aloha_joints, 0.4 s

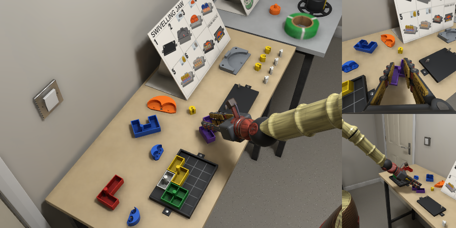R joints -11 -26 85 81 54 -19 139, 654 45 63, 79 -12 -61, -14 -99 0, 29. Torso joints 161. Base. Camera 148 651 1014, 50 -43 -75, -69 -72 -5
[-0.186, -0.462, 1.484, 1.422, 0.940, -0.326, 2.429, 0.22, 0.161, 0.000, 0.000, 0.000]

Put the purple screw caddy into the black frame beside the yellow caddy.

[-0.185, -0.467, 1.508, 1.408, 0.924, -0.328, 2.445, 0.22, 0.161, 0.000, 0.000, 0.000]
